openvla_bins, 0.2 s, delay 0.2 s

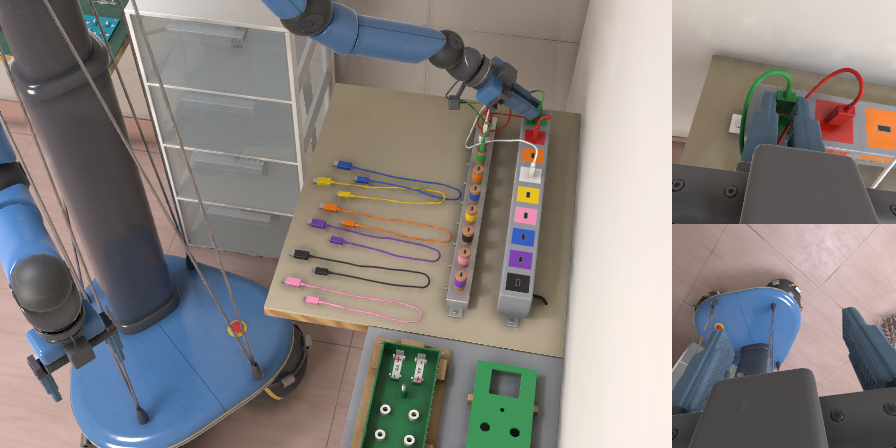R -369 216 1340, 4 63 78, -79 50 -36, 94. L 396 -233 1840, 82 48 31, -22 77 -61, 15. Base. Camera 1387, -3 -63 -78

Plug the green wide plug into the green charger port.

128 128 128 128 128 128 255 128 132 133 128 128 128 1 128 128 128
